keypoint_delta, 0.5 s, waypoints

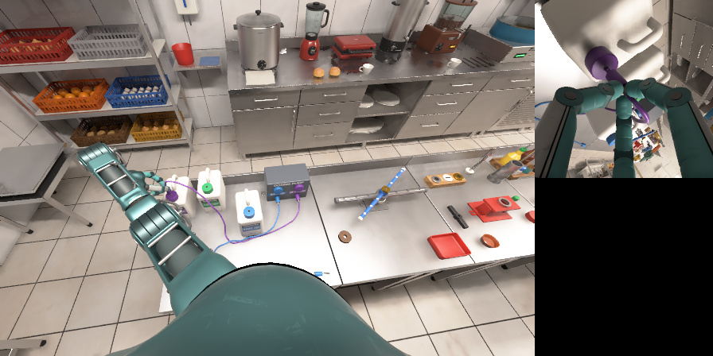R -376 601 416, 40 80 45, 60 -60 53, 6, tips 0 -10 152, 10 6 152, -11 6 152. Base. Camera 829, 0 79 61, 100 0 0

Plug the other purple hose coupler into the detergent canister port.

R500516500503496502496503496t500505498i491495495m508495496 B500500500
